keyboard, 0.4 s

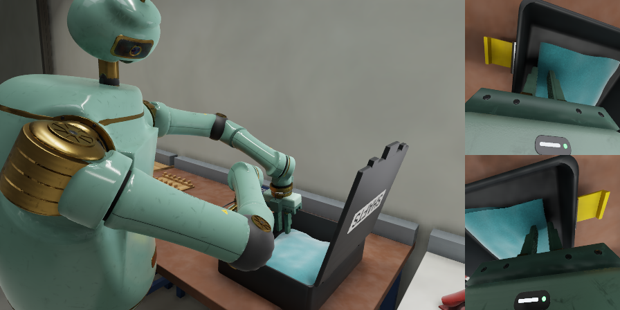R 73 457 788, 14 99 6, -76 7 64, 20. L 182 457 919, 14 99 7, 76 -6 -64, 20. Base. Camera 509, 1 24 97, 100 -4 0

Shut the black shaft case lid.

R> r18 w1 L> r18 w1
